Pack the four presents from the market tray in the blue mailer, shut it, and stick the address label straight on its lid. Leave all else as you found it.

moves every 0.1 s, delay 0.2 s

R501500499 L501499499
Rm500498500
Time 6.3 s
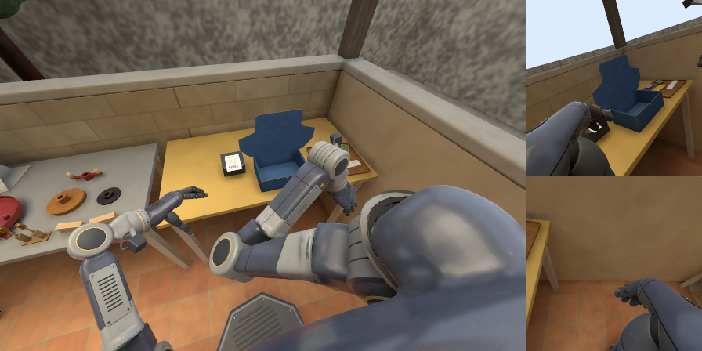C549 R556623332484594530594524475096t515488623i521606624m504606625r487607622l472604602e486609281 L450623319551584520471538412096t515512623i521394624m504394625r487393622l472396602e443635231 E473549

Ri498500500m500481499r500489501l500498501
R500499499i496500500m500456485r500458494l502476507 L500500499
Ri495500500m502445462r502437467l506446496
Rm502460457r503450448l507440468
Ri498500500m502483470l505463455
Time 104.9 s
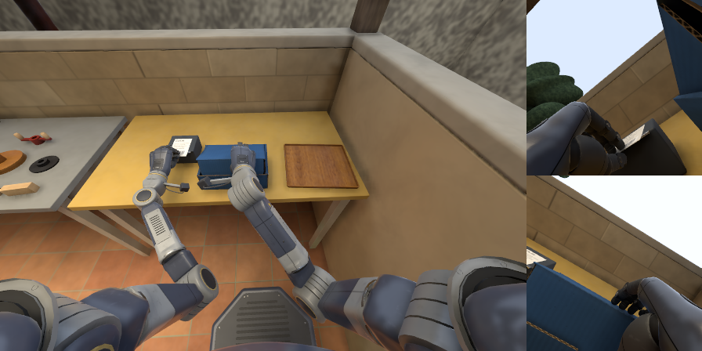C550 R478616359482585549498450586073t515504624i521591625m504592625r487592621l473589609e533631265 L413627383496557582502582443002t515463625i521447626m504446625r488448622l472450610e458632266 E498550

R501504495492500500500m500497500r501497500 L501497500m500503499
R500505495493500500500i500497501m500496501r501496500 L501491501r501505498
R500506495494500499500i500497500m500495501 L501483502499501499500i498511495
R501506495495500500500r500496500 L501478503497501499500m500502499r501505498
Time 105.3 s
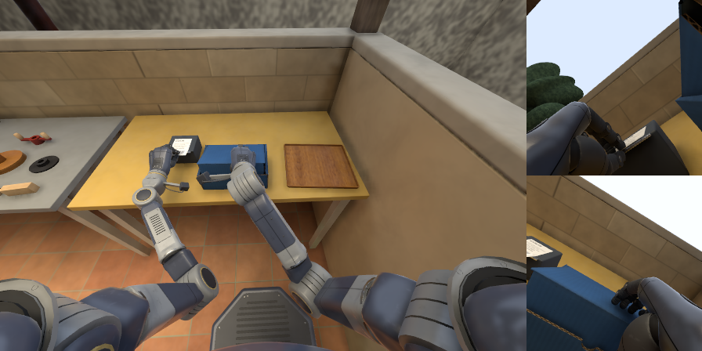C550 R478618357482590539498460592070t515505624i521589625m504592625r488590621l473589609e531630267 L413625383496557582502582443000t515460624i522449626m504448624r487450622l472451610e459631266 E498550

R501506495496500500500i500499500m500494500 L501475504495500500500r501503499
R501507495496500500500i500501500m500493500 L501474503494500500500
R501507497497500500500 L501475502493500500500
R501508498498500500500m500494500r500501500 L500475502493500500500t502487495i499511496m500504498
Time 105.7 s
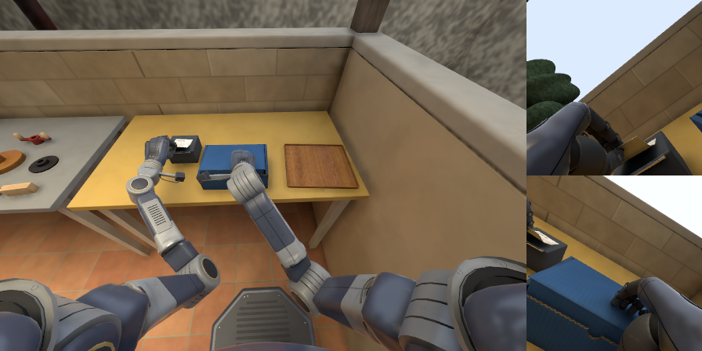C550 R478621355482593533498466594068t515505624i521587625m504590626r488587621l473589609e531630267 L413615385497563578502578437000t515459623i520449626m504447625r488455621l472451610e459628273 E498550

R501508498498500500500m500494499r500502500 L500475502493500500500
R501508498 L500475501492500499500e504483527
R500507498 L501475501492500499500e504481527
R500506498499500500500 L501480501493500500500
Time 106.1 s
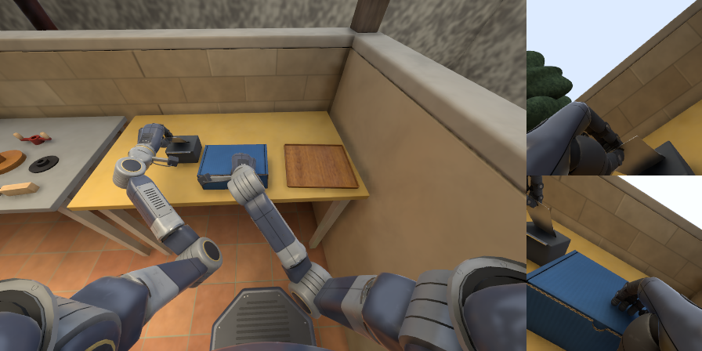C550 R478624354482593531498468595067t515506624i521588625m504587625r488588621l473589609e532630266 L413605386498571570503570429000t515459623i520449626m503447624r488455621l472451610e461622284 E498550

L500485500495500500500
R501503499 L500491499
R501503499m499497501
hold
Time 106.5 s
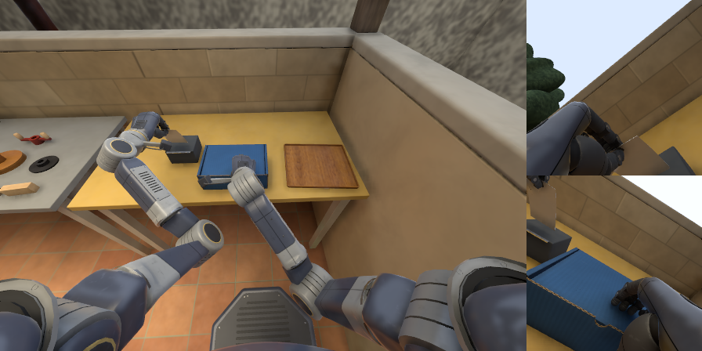C550 R478625354482593531498468595067t515506624i521588625m504588624r488588621l473589609e532631266 L413599386498577564503564423000t515459623i520449626m503447624r488455621l472451610e461617291 E498550

hold
hold
hold
L501500500
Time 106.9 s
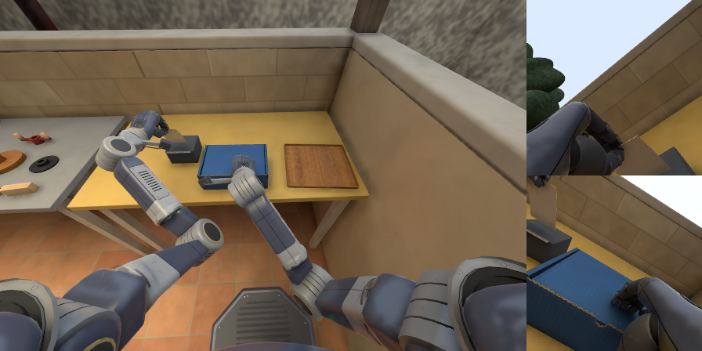C550 R478625354482593531498468595067t515506624i521588625m504588625r488588621l473589609e532631265 L413598386498577564503564423000t515459623i520449626m503447624r488455621l472451610e461617291 E498550

hold
L501499500
Rm500496501 L501499500
hold
Rm500497501
R501502500t500507500i500493500m500492500r500493500l499495500
R501497500499499500500t500512500i500488500m500488500r500488500l499490500 L501498499499500500500
R501490500500496500500t500512500i500488500m500488500r500488500 L501496499
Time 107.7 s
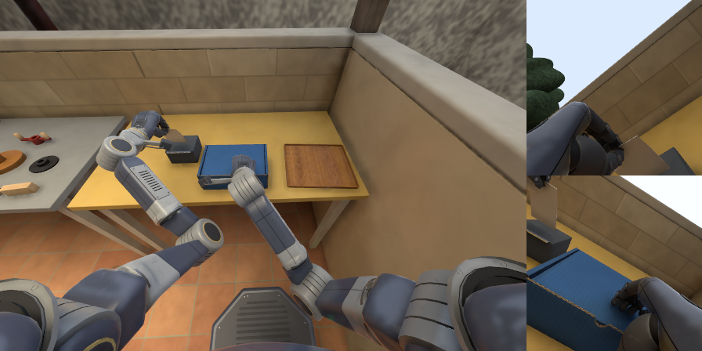C550 R478625354482593531498468595065t515507624i521586625m504587625r488587621l473587610e532631266 L413599387498577564503564424000t515459623i520449626m503447624r488455621l472451610e461617291 E498550

R504481502501493500500t500511500i500488500m500488500r500488500l500496498 L500492499498500500500t502488496i500512495
R507476507503490501500t500510500i500488500m500488500r500488500l500493499 L501490499
R511477511504487501500t500509500i500488500m500488500r500488500l500489500 L502489499497501500500
R515481515504485500500t500510500i500489500m500487500r500489500l500488500 L507489498496501500500
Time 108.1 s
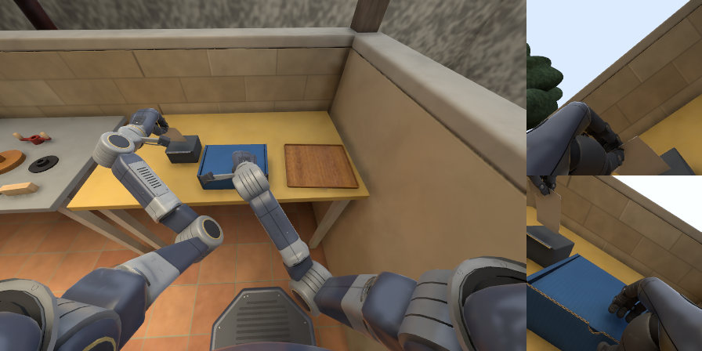C550 R479618355479593531488466593034t515522624i521570625m504572626r488570621l473577609e532630268 L413596386498578562503562422000t515459623i520449626m503447624r488455621l472451610e461615293 E498550

R517486519504484499500t500510500i500495500m500494500r500496500l500489500 L515491496
R518489520504483500500t500504500i500496500m500495500r500496500l500495500 L526492494498501500500
R519490520505483500500t500504500l500496500 L538494491
R519492520505483500500t500503499i500497499m500498499 L546495489499500501500e524507484
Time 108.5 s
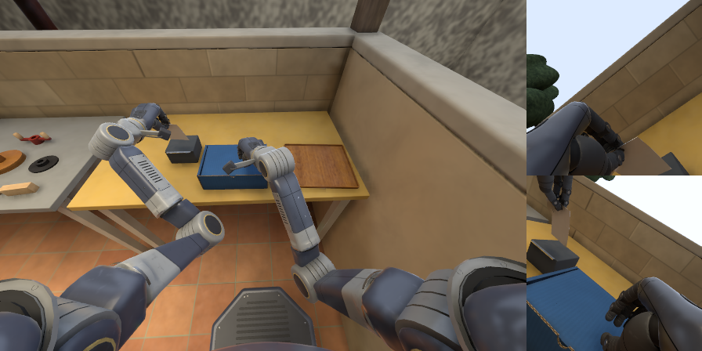C550 R486612364472591530465461585013t515532625i521560626m504560626r488561621l473563609e535628274 L420592385499581559502559419000t515459623i521449626m503447624r488455621l472451610e463614294 E498550

R518494520505483500500t500502500i500499500 L550497488e526508480
R518496519505483500500t500501500 L551498487e523510476
R516498518505483500500 L551501487502500500500e519512472
R515500517505483500500t500501500 L550503487503500500500
